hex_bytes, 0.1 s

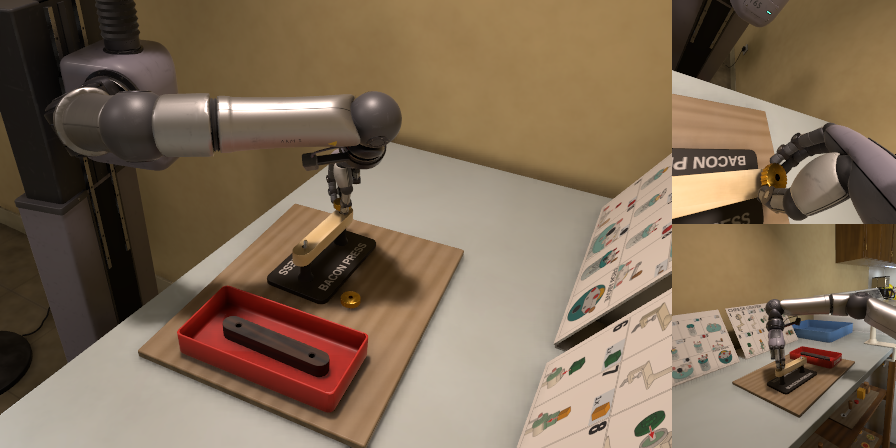R 20 462 778, 0 100 0, -24 0 97, 22, tips 12 21 104, 20 55 105, 5 56 105, -9 37 47. Base. Camera 559, 1 54 84, 100 -3 0

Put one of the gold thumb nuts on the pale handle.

800800800800800800E9C800800800800800800800800800800800800800800800
